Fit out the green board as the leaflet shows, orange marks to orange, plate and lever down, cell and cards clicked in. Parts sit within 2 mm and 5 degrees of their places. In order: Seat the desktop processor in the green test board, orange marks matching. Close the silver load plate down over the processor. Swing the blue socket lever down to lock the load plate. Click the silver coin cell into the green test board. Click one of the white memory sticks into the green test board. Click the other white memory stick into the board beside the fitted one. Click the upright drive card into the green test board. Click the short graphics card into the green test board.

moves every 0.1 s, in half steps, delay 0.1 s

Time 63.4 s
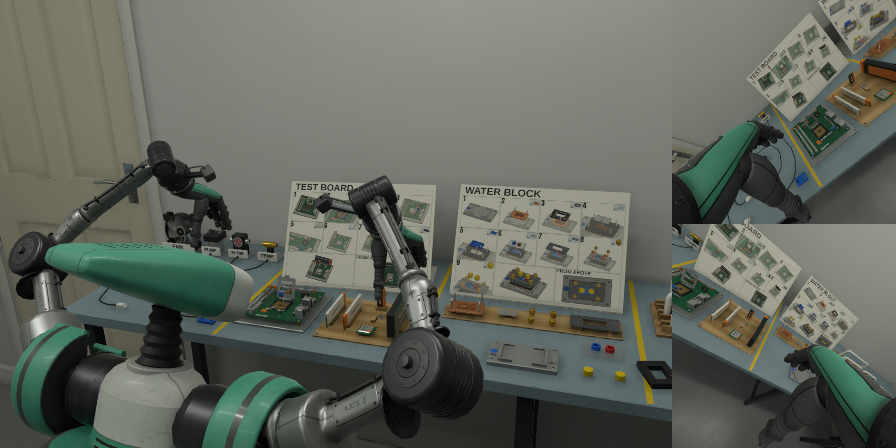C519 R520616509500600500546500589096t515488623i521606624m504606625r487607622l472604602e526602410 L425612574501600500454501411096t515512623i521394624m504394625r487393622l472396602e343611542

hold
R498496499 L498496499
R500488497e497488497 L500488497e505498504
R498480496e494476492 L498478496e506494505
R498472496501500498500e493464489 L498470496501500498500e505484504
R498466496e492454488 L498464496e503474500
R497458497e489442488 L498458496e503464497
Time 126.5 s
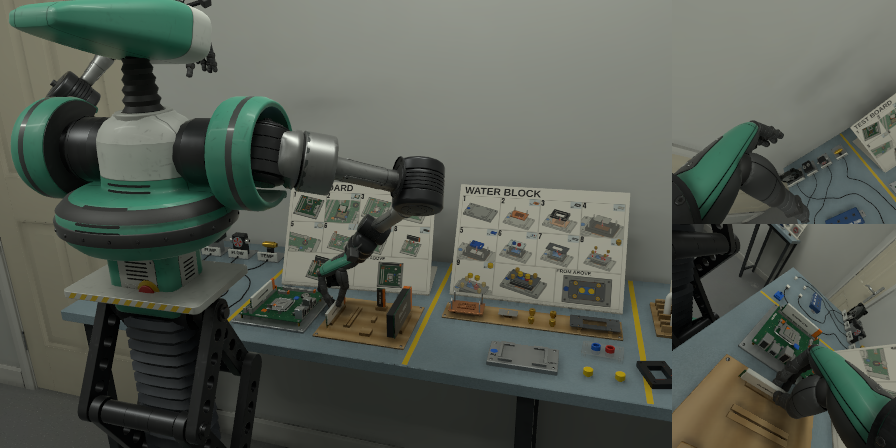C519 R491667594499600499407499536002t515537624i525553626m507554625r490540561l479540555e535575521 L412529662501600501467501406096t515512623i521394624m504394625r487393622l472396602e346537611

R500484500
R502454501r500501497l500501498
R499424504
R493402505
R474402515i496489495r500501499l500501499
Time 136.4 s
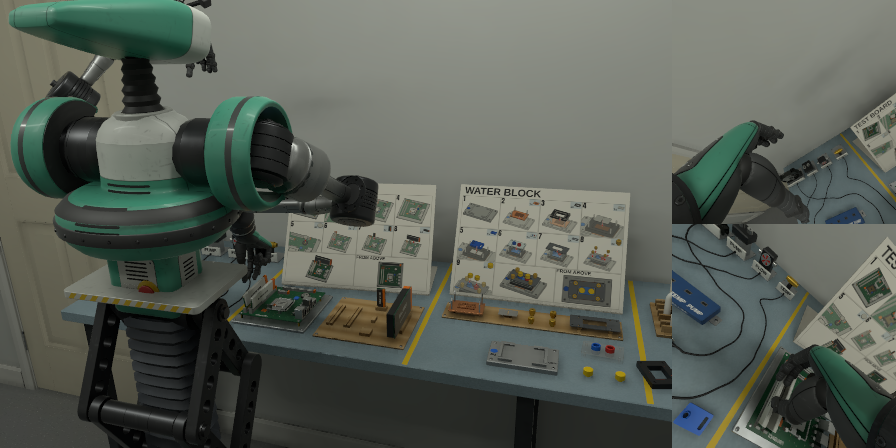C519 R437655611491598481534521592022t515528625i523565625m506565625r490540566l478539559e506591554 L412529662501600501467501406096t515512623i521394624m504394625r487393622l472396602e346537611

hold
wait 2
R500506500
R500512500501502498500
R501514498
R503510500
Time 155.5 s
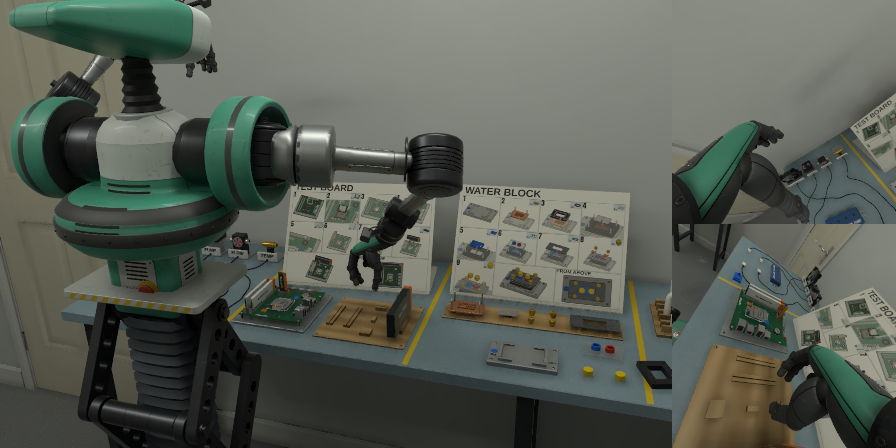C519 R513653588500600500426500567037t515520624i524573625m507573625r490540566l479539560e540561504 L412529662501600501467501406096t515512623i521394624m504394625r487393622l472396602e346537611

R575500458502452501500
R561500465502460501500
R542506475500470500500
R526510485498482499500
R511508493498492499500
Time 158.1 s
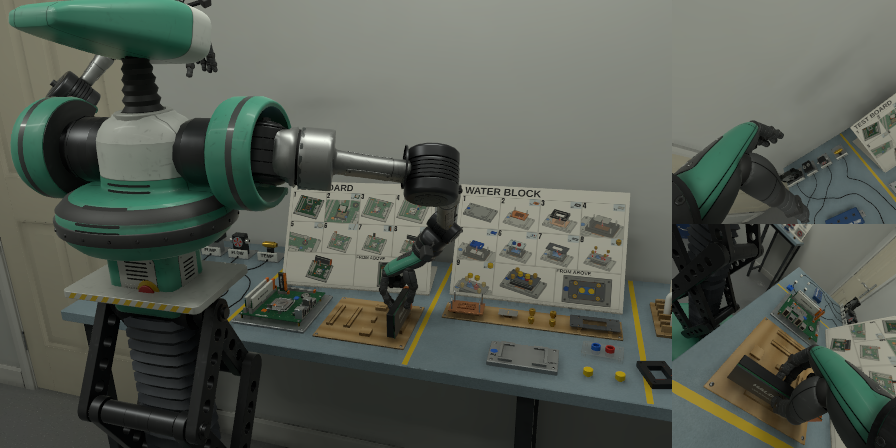C519 R530662578499600499406500535019t515529624i524564625m507562626r490540566l479539560e540566508 L412529662501600501467501406096t515512623i521394624m504394625r487393622l472396602e346537611

Ri500496500
Ri500495500
Rt500506499i499499499m499496499
Rt501513497i499497498m499493498r500501498l500500498
Rt501518495i499494497m499491497r500500497
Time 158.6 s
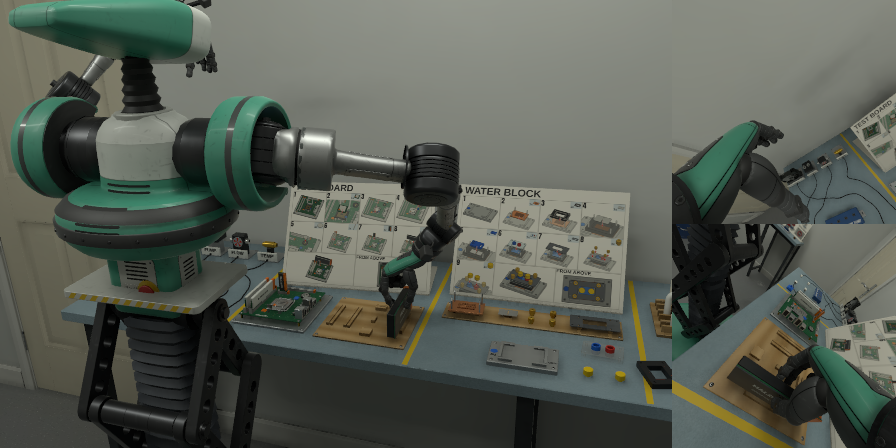C519 R530662578499600499406500535018t515528624i524561625m506561625r490540566l479539560e540566508 L412529662501600501467501406096t515512623i521394624m504394625r487393622l472396602e346537611

Rt502517495i499492498m500490497r500500497l501500497
Ri499492498m500490496r500500497
Rr500500497l501501498
Rt501517495r500500497l500500498
Rr500500497l500500498
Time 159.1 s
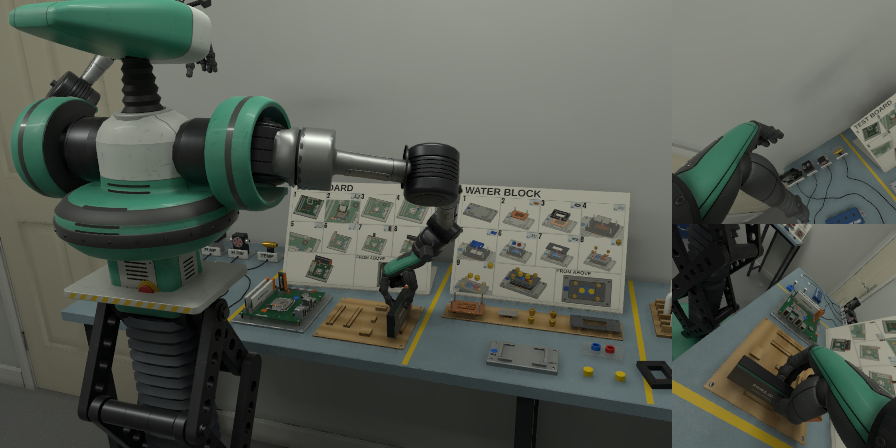C519 R530662578499600499406500535016t515530624i524560625m507560625r490540561l479540556e540566508 L412529662501600501467501406096t515512623i521394624m504394625r487393622l472396602e346537611

R500494500
R500468500r500501497l500501498
R497436503500504500500
R483412517500514500500
R464408533500526500500r500501499l500501498
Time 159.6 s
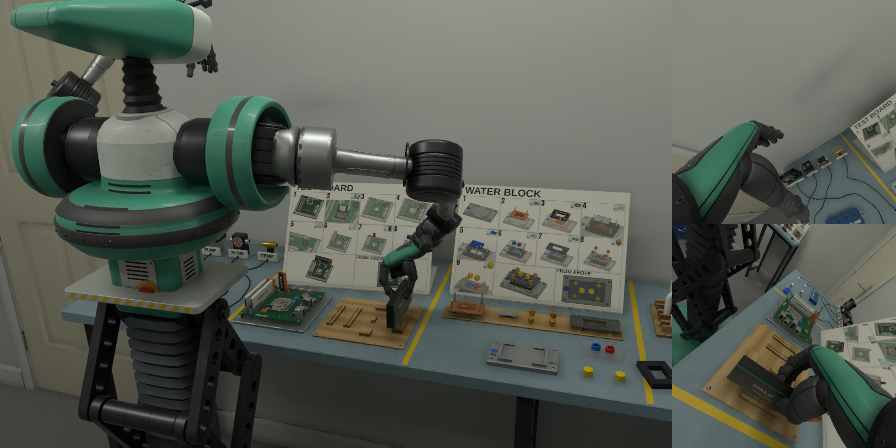C519 R530654579500600499407500537016t515530624i524560625m507560625r490541557l478541553e540564505 L412529662501600501467501406096t515512623i521394624m504394625r487393622l472396602e346537611

R442430556501542498500e503474487
R426462569501556498500
R420484573502560501500r499501499
R420494573502560501500
R423498566502556501500
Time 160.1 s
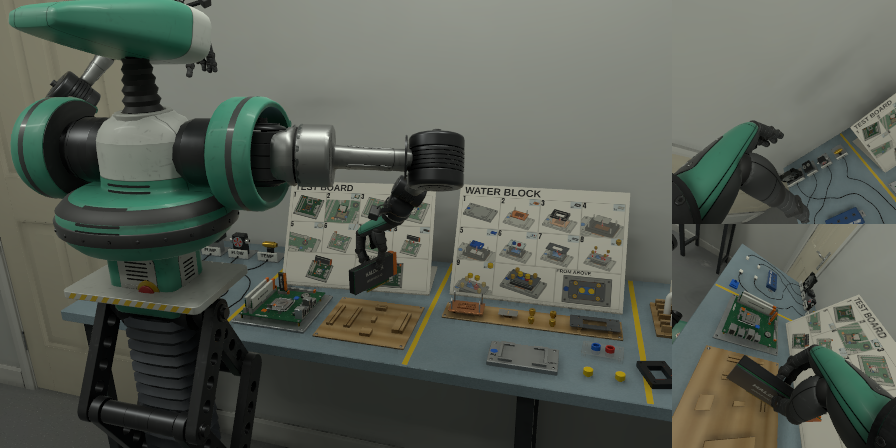C519 R513642594500600499431501572016t515530624i524560625m507560625r490542556l478542551e541559503 L412529662501600501467501406096t515512623i521394624m504394625r487393622l472396602e346537611

R427496556503550500500
R429496550502548501500
R426496550502548501500e490524552
R425498549500550500500e485540555
R419500552501556498500
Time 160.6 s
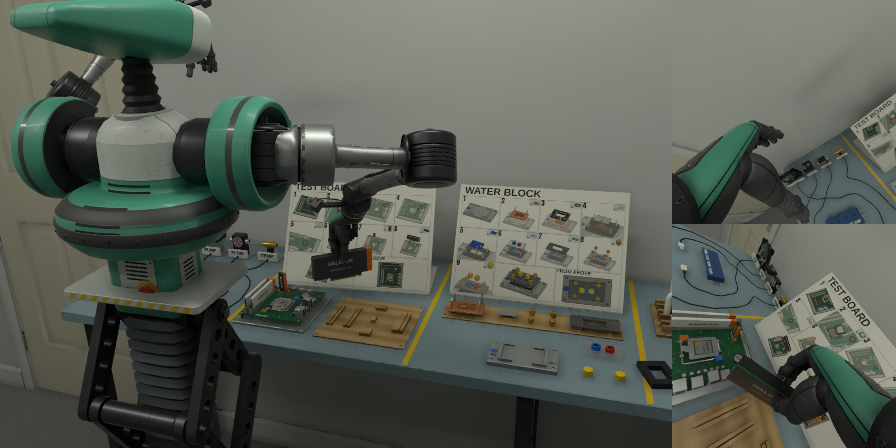C519 R495642609499600499469501595016t515530624i524560625m507560625r490542556l478542551e540561515 L412529662501600501467501406096t515512623i521394624m504394625r487393622l472396602e346537611

R411498556501564498500
R401500558503566500500
R401502558503566500500
R416518547500558500500e426548600
R444540529500538500500e439538566
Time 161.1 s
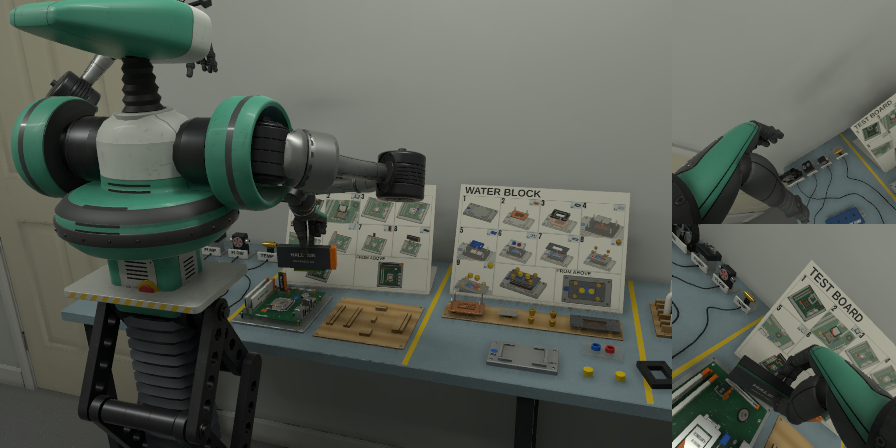C519 R472643624499600500524500597016t515530624i524560625m507560625r490542556l478542551e529575538 L412529662501600501467501406096t515512623i521394624m504394625r487393622l472396602e345537611

R474554512500520500500e460532532
R493548502
R500532497
R500514497
hold
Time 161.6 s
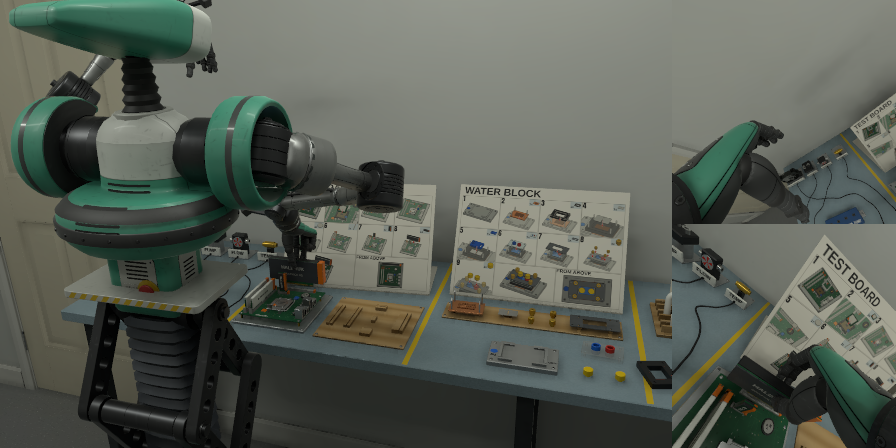C519 R467653626499600500537500593016t515530624i524560625m507560625r490542556l478542551e519582547 L412529662501600501467501406096t515512623i521394624m504394625r487393622l472396602e345537611

hold
hold
Ri499494498m499490495r500501500
hold
hold
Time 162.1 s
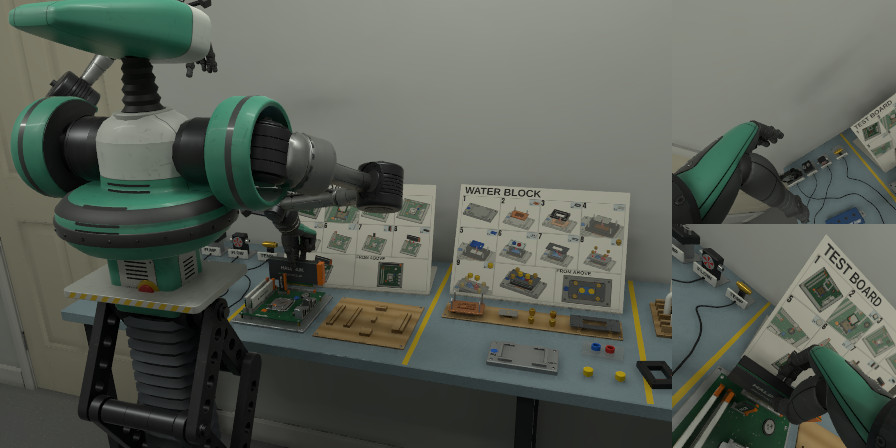C519 R467654626499600500536500593016t515530624i524560625m507560625r490543556l478542551e519582547 L412529662501600501467501406096t515512623i521394624m504394625r487393622l472396602e345537611

hold
R500498500498498499500
R502498501
R502500501
R500502500
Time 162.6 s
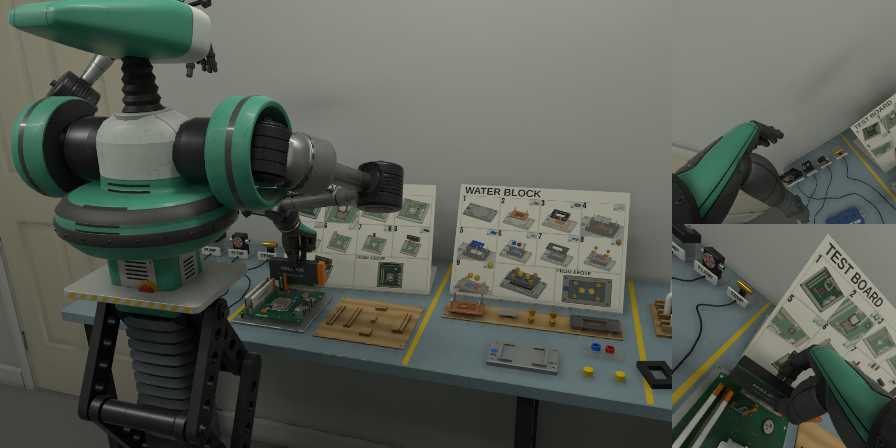C519 R467654627500600500536500593016t515530624i524560625m507560625r490543556l478542551e519582547 L412529662501600501467501406096t515512623i521394624m504394625r487393622l472396602e345537611

R498504499
R498504499
R500506500
R500506500
R501506498
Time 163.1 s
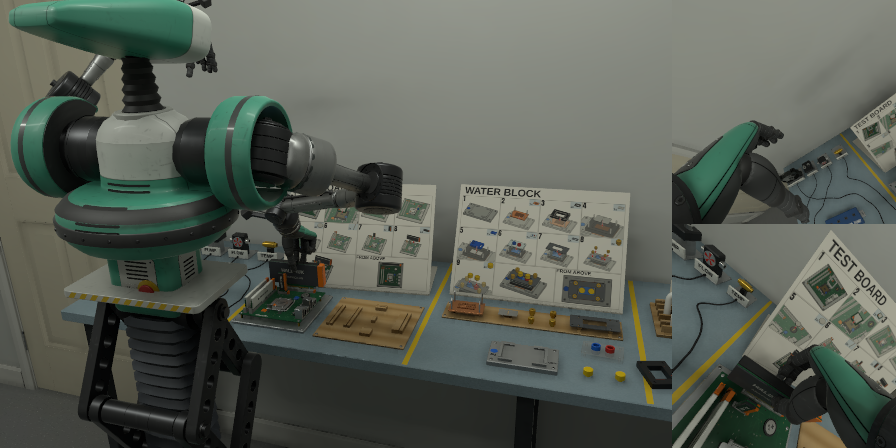C519 R467656627500600500535500593016t515530624i524560625m507560625r490543556l478542551e519583547 L412529662501600501467501406096t515512623i521394624m504394625r487393622l472396602e345537611

R501504498
hold
hold
hold
hold
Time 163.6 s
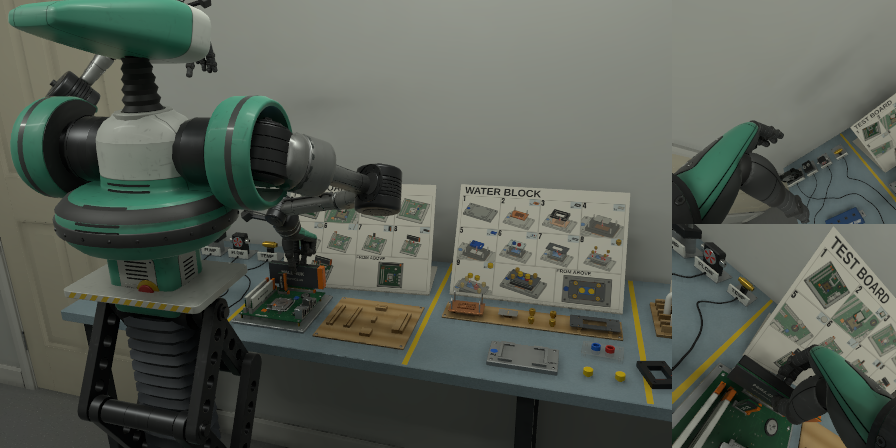C519 R467657627500600500536500593016t515529624i524560625m507560625r490543556l478542551e519584547 L412529662501600501467501406096t515512623i521394624m504394625r487393622l472396602e345537611

R498498499t502528489i498489496m498485492
R498500496t505542478i497481492m498478487r500500501l501500501
R500506494t506544476i496480491m499476486
R501512493t506544476i496479491r500500499
R502518491m499475485r500500499l500500499
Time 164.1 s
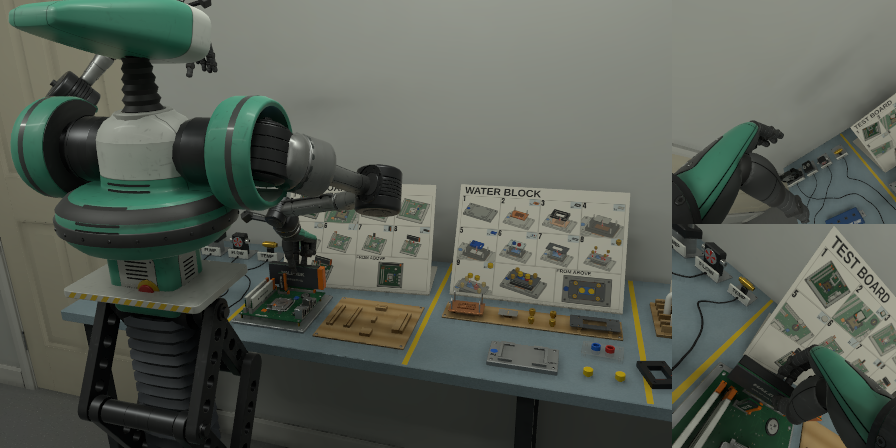C519 R467657626500600500535500594014t515531624i523560625m505560625r490543557l479542552e519584547 L412529662501600501467501406096t515512623i521394624m504394625r487393622l472396602e345537611

R505522488
R506530487
R504534485
R504536485t505544475i492479490m498477488
hold
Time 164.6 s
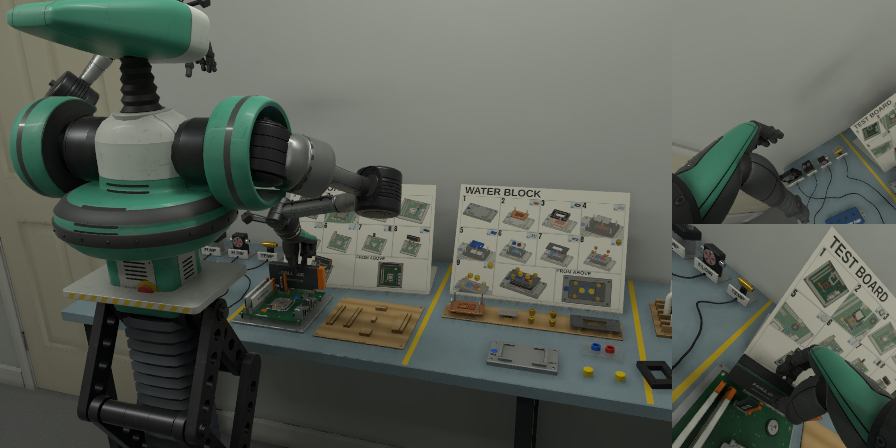C519 R467658626500600502536498593014t516532624i527560625m506560625r490543556l478542551e519585546 L411529661501600501467501406096t515512623i521394624m504394625r487393622l472396602e345537611

hold
Ri502476490
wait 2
R509540484
R510546482
hold
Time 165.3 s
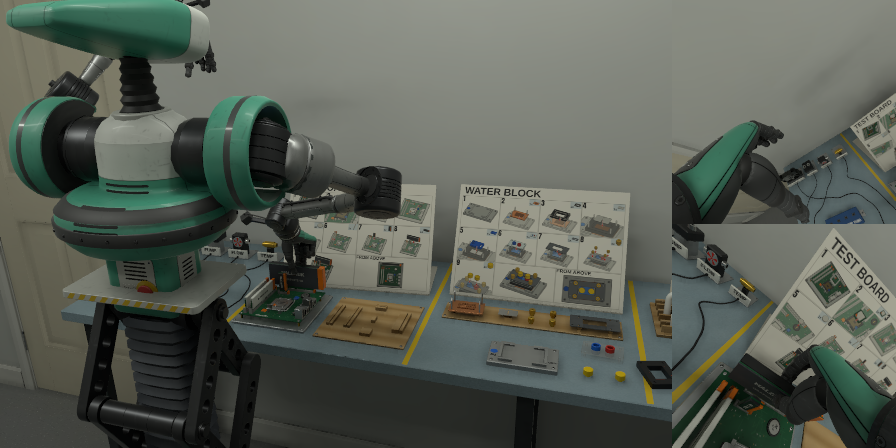C519 R467658626500600502535498594013t515533623i517561625m507561625r490543556l478542551e519585546 L411529661501600501467501406096t515512623i521394624m504394625r487393622l472396602e345537611

hold
hold
R508526488t506540479i503477491m498477489e499502502
R505510494t504533485i503481493m498480492e499496504
R501498498t502528489i500484494m498483493e499496504
R497490500t500525491i496486495m499484494e499494504
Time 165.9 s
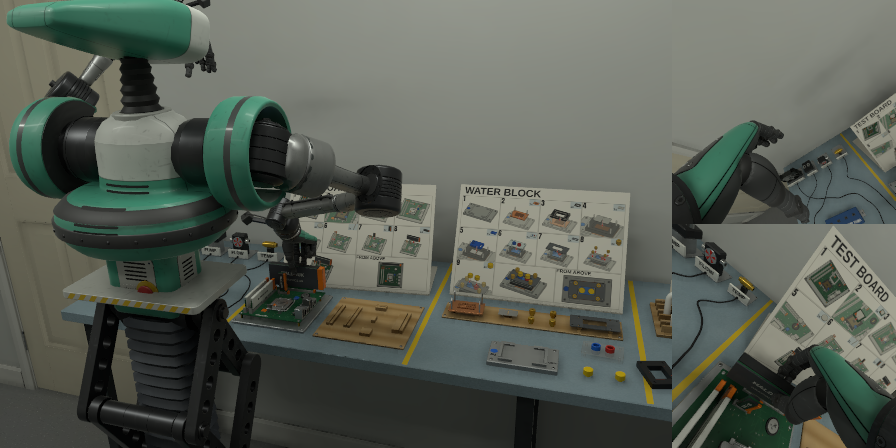C519 R467658626500600501535499594014t518533623i526561626m506562625r490543556l478542551e519584547 L411529662501600501467501406096t515512623i521394624m504394625r487393622l472396602e346537611

R500490500t501523492i498488496m502485494
Rt500521492i499489496m500487494
Rt500520493i498490496
Rt500519493m500488494
Rt499518494
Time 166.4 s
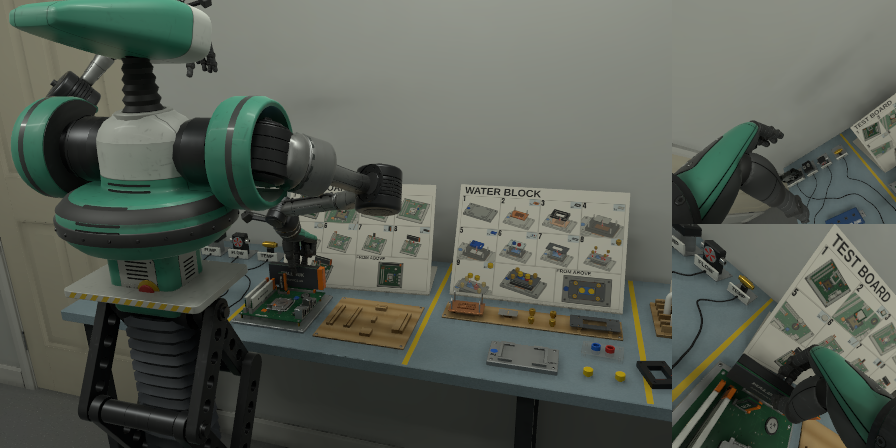C519 R467657626500600499536501593015t517531624i524562626m506561626r490543556l478542551e519584547 L412529662501600501467501406096t515512623i521394624m504394625r487393622l472396602e346537611

Ri499491497
Rt499514496i499494498m499491496
R497494500t500505499i500498500m499497499
R497496500t500500499i500501500m500501500
R498498499t500499500i500502500m500502500
Ri500502500m500502500
R501498498t501499500i500503500m500502500
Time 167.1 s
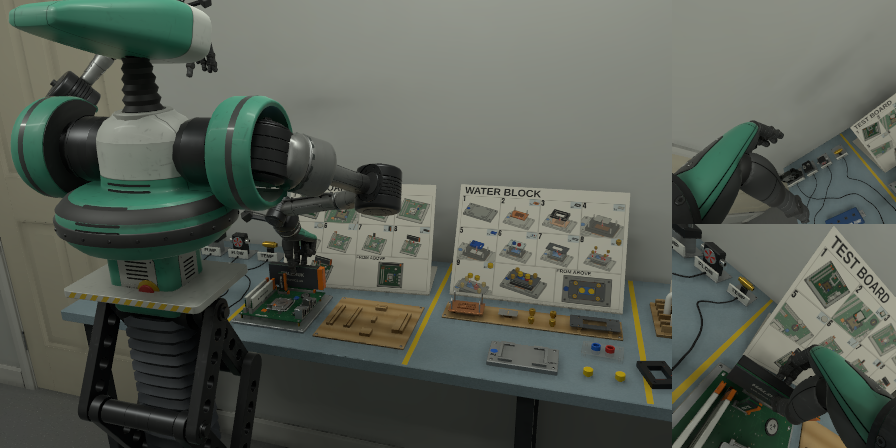C519 R467657626500600500536500593019t516529624i523563626m507563626r490543556l478542551e518584547 L412529662501600501467501406096t515512623i521394624m504394625r487393622l472396602e345537611

R501492498t500495500i500505500m500506500r500499501l500499501
R501474498t499494500i500506500m500507499r500498504
R500462500t499496500l501498505
R500466500t499499500r500499507l501499504
R500478500t499500500l501498504
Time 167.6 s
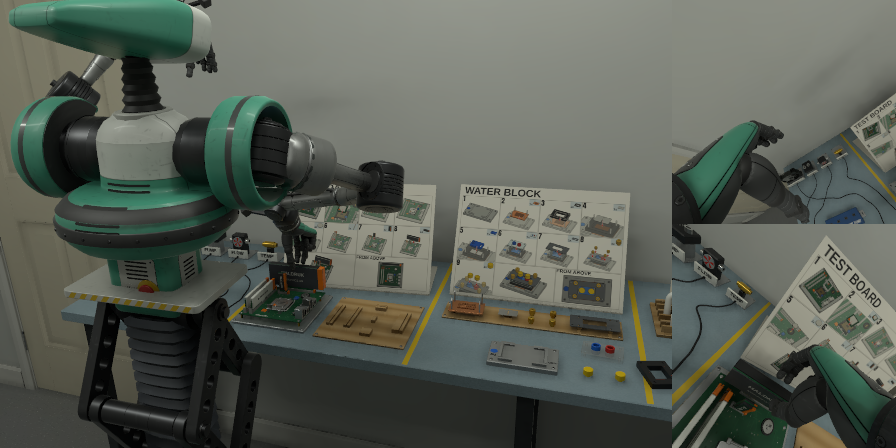C519 R467652626500600500536500593031t516523625i523570626m506570626r490541559l478540553e520582547 L412529662501600501467501406096t515512623i521394624m504394625r487393622l472396602e345537611

Rr500500504l500500504
Rr500500502
Rr500500502l500500502
hold
R500496497t500498500i500502500m500502500
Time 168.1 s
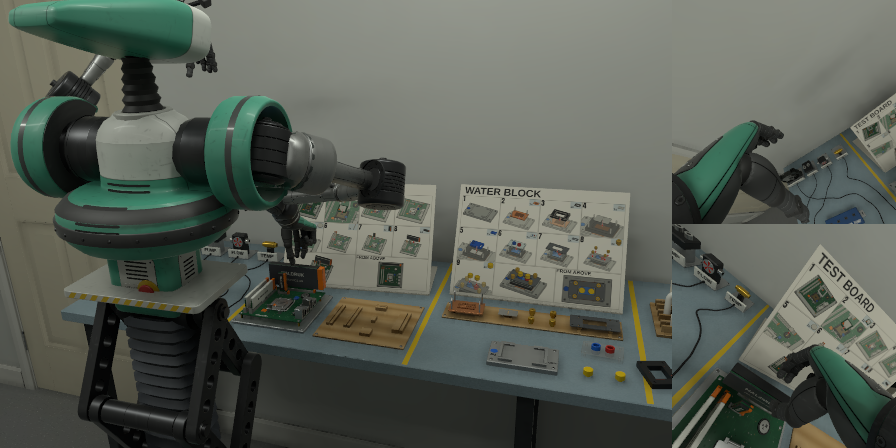C519 R467649626500600500536500593032t515523625i523570626m506571625r490540566l478539559e520581547 L412529662501600501467501406096t515512623i521394624m504394625r487393622l472396602e345537611

R498474493t500492500i500508500m500507500
R493450484t500487500i500513500m500512500e515478497
R484444457t500483500i500516500m500516500e519478490
R474454428t500482500i500517500m500517500e521486481
R469462413t500482500i500517500m500518500e519492477
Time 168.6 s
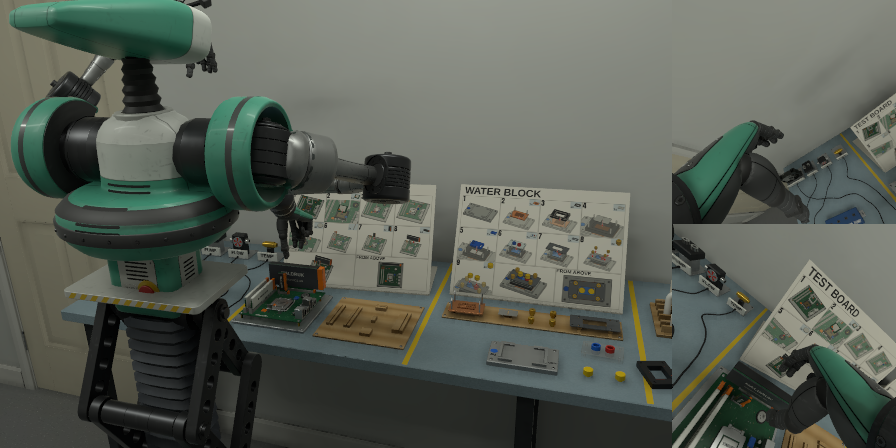C519 R465640620500600500535500593063t515508625i524586626m506586626r490540566l478539559e523578546 L412529662501600501467501406096t515512623i521394624m504394625r487393622l472396602e346537611

R468468410t500484499i500512500m500516500e514498480
R469472419499500502500i500508499e510500485
R474480431i500504499e506502490
R480484446e501502496
R485488459
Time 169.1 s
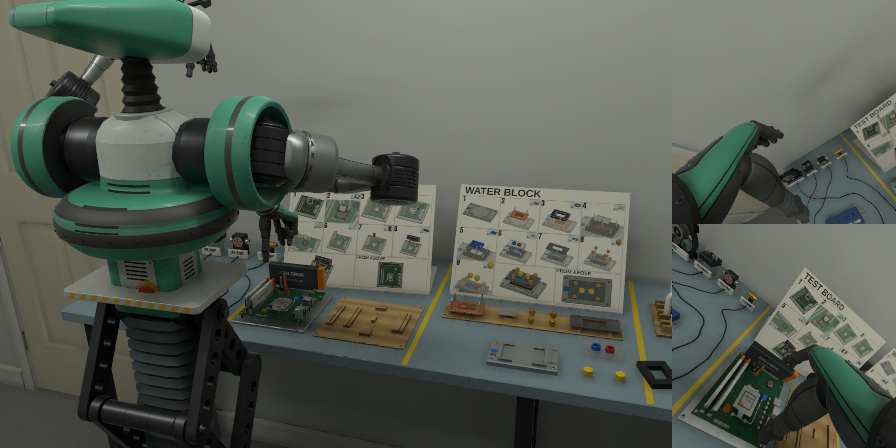C519 R457633600499600500535500594096t515490624i524602626m507604626r490540566l478539559e526577541 L412529662501600501467501406096t515512623i521394624m504394625r487393622l472396602e345537611

R491494477
hold
hold
hold
hold
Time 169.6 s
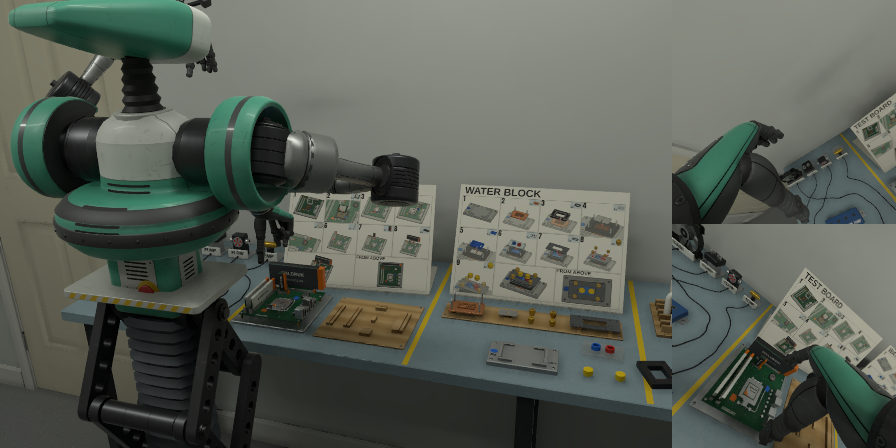C519 R455632596499600500535501594096t515489623i524603625m507605626r490540566l478539559e526577541 L412529662501600501467501406096t515512623i521394624m504394625r487393622l472396602e346537611

R500498500
hold
hold
hold
hold
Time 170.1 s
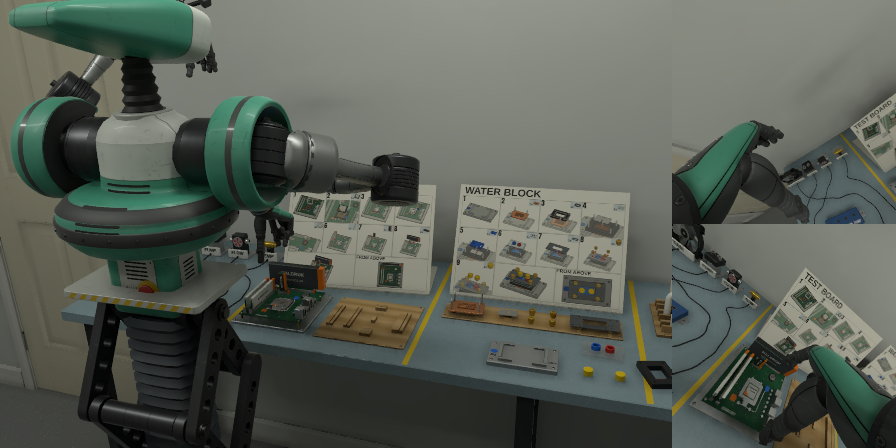C519 R455632596499600500535501594096t515489623i524603625m507605626r490540566l478539559e526577541 L412529662501600501467501406096t515512623i521394624m504394625r487393622l472396602e346537611

done
